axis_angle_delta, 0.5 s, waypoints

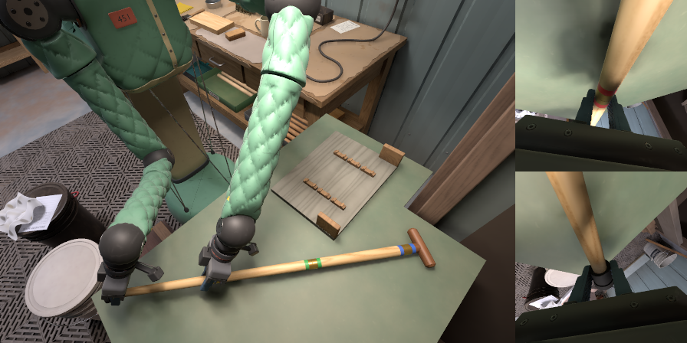R 643 -491 68, -5 -51 -86, 81 -52 26, 31. L 769 -306 50, -8 -61 -79, 80 -51 31, 23. Camera 1034 -270 752, -50 35 -80, 67 74 -9

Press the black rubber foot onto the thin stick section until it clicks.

right position: -0.6 -1.0 0.1; rotation: 0.52 -0.11 0.85 0.4; gripper: 0.0
left position: -0.4 -0.5 0.1; rotation: -0.75 0.59 -0.31 0.4; gripper: 0.0
